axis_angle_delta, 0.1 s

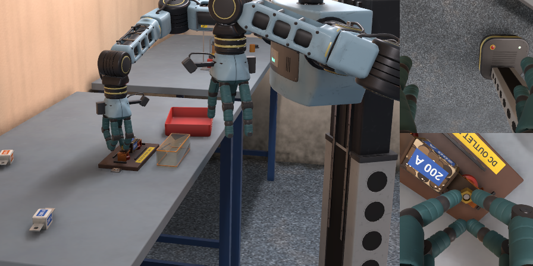R 522 -145 904, 0 0 -100, -24 97 0, 9, tips 19 -12 130, 19 13 130, -19 7 128, -19 -7 128. L 362 360 1105, 0 0 -100, 0 -100 0, 112, tips 19 66 131, 19 -66 131, -19 -66 131, -19 66 131. Base. Camera 710 1544 1466, -23 -93 -30, -97 24 0

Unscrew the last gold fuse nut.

right position: -0.6 0.9 0.0; rotation: 0.00 0.00 1.00 33.8; gripper: 0.0; thumb: 0.0 0.8 -0.4; index: 0.0 -1.5 -0.6; middle: 0.0 -0.9 -0.4; ring: 0.0 0.9 -0.4
left position: 0.0 0.0 0.0; rotation: 0.51 -0.86 -0.05 0.1
base: 0.0 0.0 0.0
